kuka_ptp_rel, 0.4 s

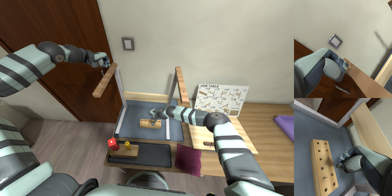R joints 78 15 67 74 26 17 -75, 557 2 107, 1 0 -100, 79 62 0, 2, tips 12 32 104, 19 47 106, 6 46 105, -9 34 55. L joints 135 52 53 83 33 -14 -62, 640 285 515, 31 -20 -93, -90 27 -35, 0, tips 18 -37 67, 15 -40 104, 5 -36 62, -8 -34 55. Torso joints 829. Base. Head 6 48. Camera 131 8 821, 67 6 -74, 10 -100 0

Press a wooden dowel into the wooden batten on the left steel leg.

R: PTP_REL {A1 -0.05, A2 -0.14, A3 0.00, A4 -0.36, A5 0.02, A6 -0.23, A7 -0.05}
R: GRIP(1.9)
L: PTP_REL {A1 -0.95, A2 0.23, A3 -0.31, A4 0.27, A5 -1.04, A6 0.60, A7 -0.15}
L: SET_index({index_x 0.0, index_y -1.3, index_z 0.1})
